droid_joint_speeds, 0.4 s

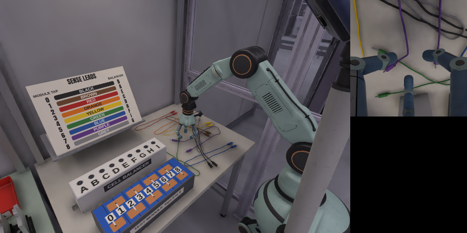R joints -2 36 94 0 42 -136, 524 19 66, 1 0 -100, -74 67 0, 48, tips 0 -29 143, 29 17 145, -28 17 145. Torso joints 279. Base. Camera -48 664 742, 60 -59 -54, -68 -73 3

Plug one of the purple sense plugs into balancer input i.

[-0.06, -0.08, 0.11, -0.16, -0.17, -0.10, 0.61, 0.000, -0.012, 0.006, 0.004, 0.001, 0.001, -0.004, 0.002, 0.002, 0.000, 0.000, 0.000, 0.000]
